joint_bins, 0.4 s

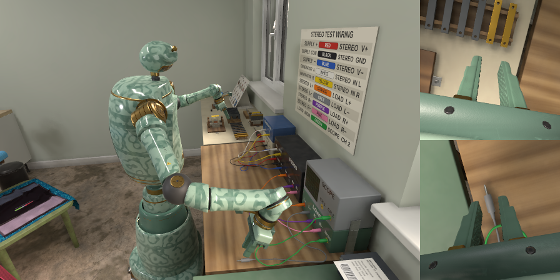R joints 38 58 -31 70 116 -137 -127, 379 -529 52, -41 3 -91, 5 100 0, 23. L joints 2 60 17 109 91 -101 40, 444 505 160, 39 1 -92, 1 -100 -1, 23. Torso joints 312. Base. Camera 272 -1104 707, 2 91 -41, 100 -5 -7

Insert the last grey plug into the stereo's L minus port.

127 126 129 127 123 129 121 54 128 128 128 128 128 128 128 53 128 128 128 128
